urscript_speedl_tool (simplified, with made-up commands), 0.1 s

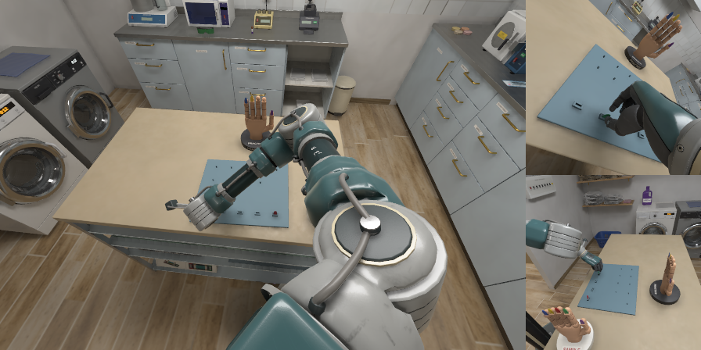R -148 671 361, 2 100 6, 15 -6 99, 4, tips 15 33 124, 16 61 125, 7 43 74, -10 40 66, -21 39 60. Base. Camera 717, 0 80 60, 100 0 0

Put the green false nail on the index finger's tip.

speedl(in_tool([0.002, 0.002, 0.009, 0.00, 0.00, 0.00]), a=5)
rq_move(250)
set_thumb([0.000, 0.018, 0.000])
set_index([0.001, -0.019, 0.000])
set_middle([0.000, 0.000, 0.000])
set_ring([0.000, 0.000, 0.000])
set_little([0.000, 0.000, 0.000])
set_base([0.000, 0.000, 0.00])
